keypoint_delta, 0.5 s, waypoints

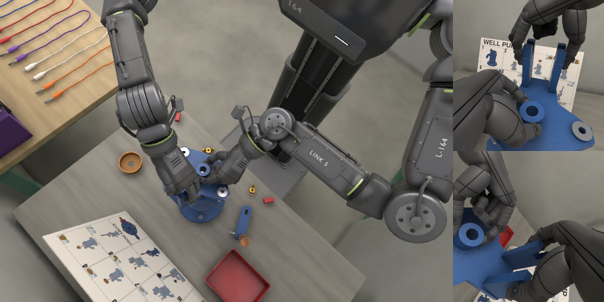R -43 615 173, -14 98 -15, 73 0 -69, 53, tips 13 7 105, 19 73 105, 5 72 105, -9 35 47, -18 35 43. L 9 659 225, -67 72 16, 23 0 97, 12, tips 10 -24 103, 12 -60 105, 5 -38 52, -8 -35 47, -18 -35 43. Base. Camera 962, 9 92 38, 100 -9 0

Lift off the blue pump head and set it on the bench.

R464472577512501506474501512t503549483i498471494m500473492r500500500l500500500 L462472554511500517510500543t510459476i510546471m500500500r499499500l500500500 B500500500
